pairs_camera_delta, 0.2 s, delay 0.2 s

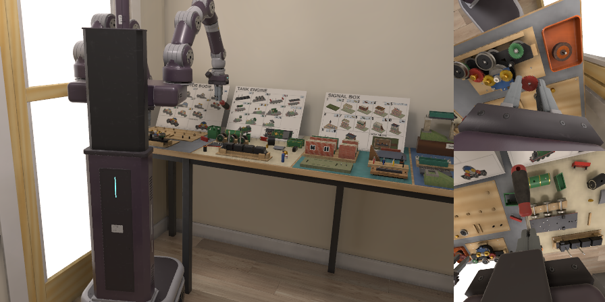R -42 -273 2094, 0 95 32, 92 12 -36, 5. L -426 -148 2131, -3 96 26, -62 -22 75, 32. Base. Camera 507, 3 -97 -26

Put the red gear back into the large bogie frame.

R: position x=+0 y=+0 z=-1 rotation rx=+0.1 ry=+0.0 rz=+0.0 grip=-5 | L: position x=+11 y=+26 z=-45 rotation rx=-0.5 ry=+0.1 rz=-0.1 grip=-30 | base forward=+0 left=+0 turn_left=+0.0
